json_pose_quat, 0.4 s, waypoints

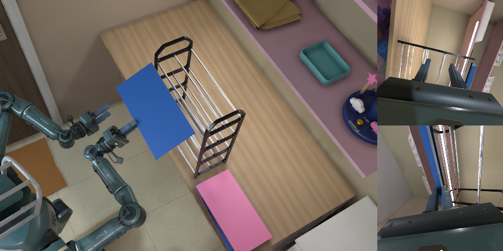R 574 -44 371, 85 -24 46, 44 -12 -89, 10. L 565 134 259, 100 2 -6, 6 0 100, 45. Base. Camera 102 -654 1728, 40 30 -87, 71 -70 8
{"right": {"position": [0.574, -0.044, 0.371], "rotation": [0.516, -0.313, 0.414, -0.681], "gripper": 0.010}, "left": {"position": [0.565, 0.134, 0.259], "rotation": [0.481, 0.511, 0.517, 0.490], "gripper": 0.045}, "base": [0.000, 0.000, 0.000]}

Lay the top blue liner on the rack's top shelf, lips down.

{"right": {"position": [0.701, -0.074, 0.429], "rotation": [0.465, -0.395, 0.513, -0.603], "gripper": 0.000}}
